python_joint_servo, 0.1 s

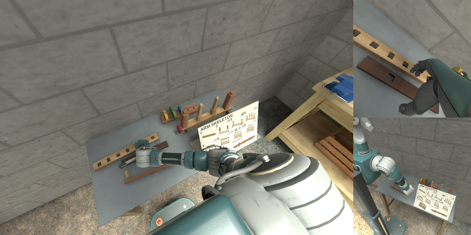R joints 19 17 -63 83 -11 -61 70, 464 10 65, 0 -1 -100, 100 -2 0, 78, tips 15 1 124, 24 93 126, 6 93 125, -10 40 66, -21 39 59. Torso joints 897. Base. Head -27 56. Camera 116 -35 866, 50 -25 -83, -45 -89 0
arm.servo_j([0.333, 0.303, -1.102, 1.441, -0.185, -1.059, 1.226])
arm.gripper.move(0.078)
arm.move_thumb(0.015, 0.001, 0.124)
arm.move_index(0.024, 0.093, 0.126)
arm.move_middle(0.006, 0.093, 0.125)
arm.move_ring(-0.010, 0.040, 0.066)
arm.move_little(-0.021, 0.039, 0.059)
torso.move(0.897)
base.move(0.000, 0.000, 0.000)
head.move(-0.470, 0.977)

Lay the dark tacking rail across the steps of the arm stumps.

arm.servo_j([0.323, 0.259, -1.108, 1.314, -0.235, -0.967, 1.258])
arm.move_index(0.024, 0.094, 0.125)
arm.move_little(-0.021, 0.040, 0.058)
